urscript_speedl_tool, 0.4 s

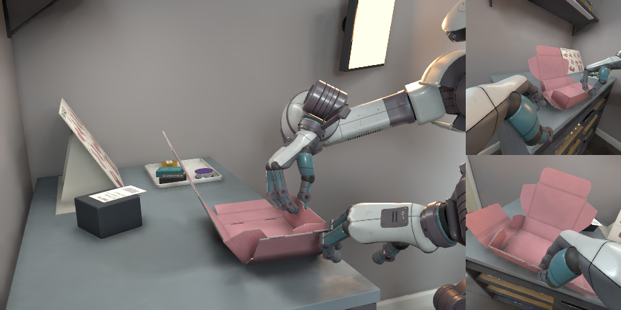R 122 371 1083, 11 96 -24, -97 5 -23, 0, tips 21 48 153, 28 65 153, 6 68 152. L 196 369 819, -13 75 65, 97 24 -9, 52, tips 21 -22 153, 30 -94 155, 6 -94 155. Base. Camera 1283, -1 22 97, 100 5 0

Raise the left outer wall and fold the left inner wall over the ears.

speedl(in_tool([0.001, 0.016, 0.001, 0.33, -0.01, 0.09]), a=5) # right
rq_move(255) # right
set_thumb([0.000, 0.000, 0.000]) # right
set_index([0.000, 0.000, 0.000]) # right
set_middle([0.000, 0.000, 0.000]) # right
speedl(in_tool([0.026, -0.051, -0.020, -0.09, -0.10, 0.70]), a=5) # left
rq_move(144) # left
set_thumb([0.000, 0.000, 0.000]) # left
set_index([0.000, 0.000, 0.000]) # left
set_middle([0.000, 0.000, 0.000]) # left
set_base([0.000, 0.000, 0.000])
